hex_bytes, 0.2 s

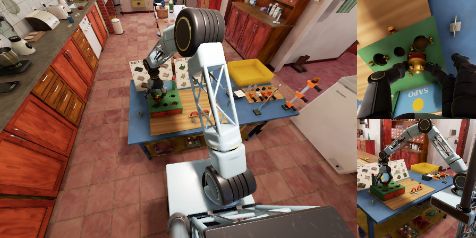R -164 700 712, 1 100 0, -97 1 23, 32, tips 0 -29 175, 30 94 176, 0 26 178, -30 98 176. Base. Camera 860, 0 82 57, 100 0 0

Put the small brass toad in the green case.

62C76883F80F802502E2C800800800800800800800800800800800800800800800
